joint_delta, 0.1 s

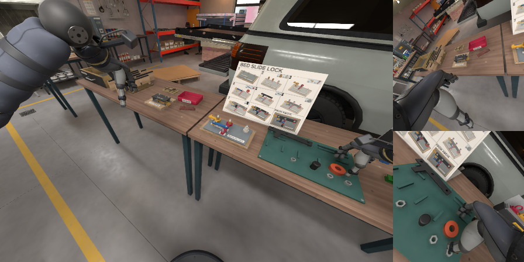R joints 126 113 -113 115 64 -73 32, 386 -566 44, 0 1 -100, 89 -45 0, 71, tips 15 4 124, 24 90 126, 6 90 125, -10 40 66, -21 39 60. L joints 99 43 -64 98 71 -99 49, 573 203 248, 0 0 -100, -100 0 0, 96, tips 15 12 123, 21 -106 124, 4 -106 125, -13 -107 122, -28 -104 102. Torso joints 621. Base. Camera 134 -5 453, 75 -5 -66, -6 -100 0

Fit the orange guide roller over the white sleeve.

R510506481501489507501499t500500500i500500499m500500500l500500500 L501500500500500500500500 B500500500
